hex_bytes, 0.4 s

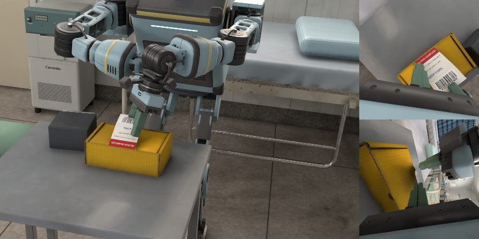R -101 633 1322, -22 35 -91, -9 -94 -34, 0. L -86 640 1232, -26 94 -20, -44 6 90, 0. Base. Camera 762, 2 44 90, 100 -5 0

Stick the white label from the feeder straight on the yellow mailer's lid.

7F96B47F87F57F580CFFF8CD90E8F680D800823FFF800800800
